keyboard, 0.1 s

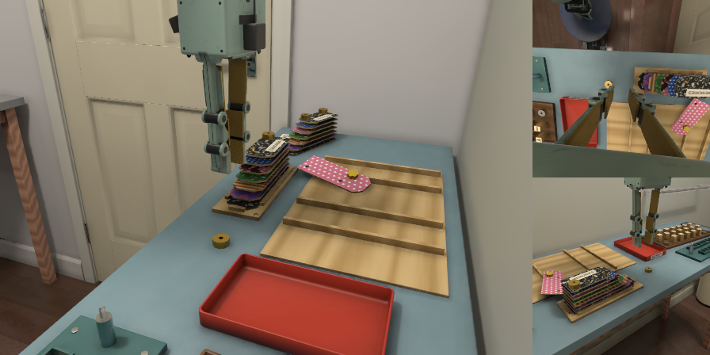R -60 240 634, 0 100 0, 44 0 90, 37. Camera 1302, 0 41 91, 100 -1 0

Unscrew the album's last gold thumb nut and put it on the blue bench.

> d5 w20 e7
